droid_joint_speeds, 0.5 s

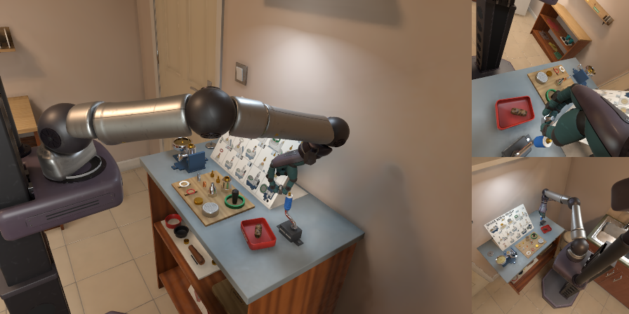R joints 48 76 53 47 -26 98 -129, 555 -224 172, 0 -2 -100, -45 89 -1, 12, tips 15 32 124, 24 58 125, 7 61 125, -10 42 58, -22 41 52. Torso joints 832. Base. Camera -29 -757 713, 53 69 -49, 81 -58 6

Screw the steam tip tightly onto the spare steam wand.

[-0.25, 0.17, -0.05, -0.51, -0.09, 0.27, -0.29, 1.00, 0.000, 0.000, 0.000, 0.000, 0.002, 0.002, -0.001, 0.002, 0.002, 0.000, 0.000, 0.000, 0.000, 0.000, 0.000, 0.000, 0.000, 0.000, 0.000]
